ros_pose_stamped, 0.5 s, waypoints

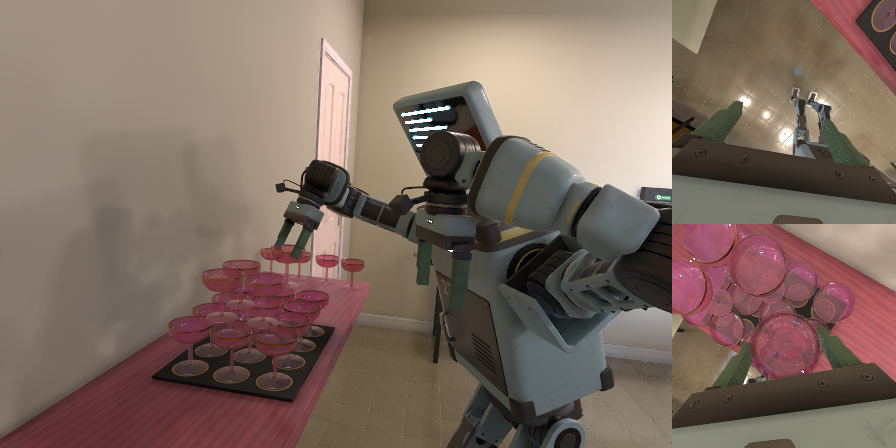R 512 -156 233, 41 14 -90, 34 -94 0, 87. L 325 317 272, 0 0 -100, 0 -100 0, 110. Base. Camera 641 947 465, -22 -96 -14, -98 21 6
right_pose: {position: {x: 0.5121, y: -0.1560, z: 0.2325}, orientation: {x: -0.960, y: -0.168, z: -0.220, w: 0.037}}
right_gripper: {position: 0.0871}
left_pose: {position: {x: 0.3252, y: 0.3171, z: 0.2719}, orientation: {x: -1.000, y: -0.001, z: 0.000, w: 0.000}}
left_gripper: {position: 0.1100}
base: {forward: 0.0000, left: 0.0000, turn_left: 0.000}

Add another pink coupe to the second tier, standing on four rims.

right_pose: {position: {x: 0.5337, y: -0.0640, z: 0.2321}, orientation: {x: -0.959, y: -0.168, z: -0.224, w: 0.037}}
right_gripper: {position: 0.0812}
left_pose: {position: {x: 0.3251, y: 0.3173, z: 0.2721}, orientation: {x: -1.000, y: -0.001, z: 0.000, w: 0.000}}
